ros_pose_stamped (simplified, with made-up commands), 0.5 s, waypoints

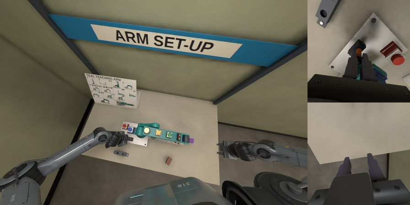R 90 -441 942, 0 0 -100, 93 -37 0, 42. L 285 193 848, 3 -14 -99, 99 14 1, 13. Base. Camera 215 -11 1704, 36 -7 -93, -19 -98 0
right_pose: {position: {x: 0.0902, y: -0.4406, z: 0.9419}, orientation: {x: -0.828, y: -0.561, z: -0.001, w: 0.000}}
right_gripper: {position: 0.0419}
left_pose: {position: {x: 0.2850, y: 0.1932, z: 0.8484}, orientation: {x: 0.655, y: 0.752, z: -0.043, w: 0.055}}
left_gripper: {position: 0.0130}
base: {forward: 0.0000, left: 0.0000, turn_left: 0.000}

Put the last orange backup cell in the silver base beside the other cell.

right_pose: {position: {x: 0.0903, y: -0.4404, z: 0.9417}, orientation: {x: -0.828, y: -0.561, z: -0.001, w: 0.000}}
left_pose: {position: {x: 0.2842, y: 0.1938, z: 0.8384}, orientation: {x: 0.655, y: 0.752, z: -0.043, w: 0.055}}
left_gripper: {position: 0.0000}
base: {forward: 0.0001, left: 0.0000, turn_left: 0.000}
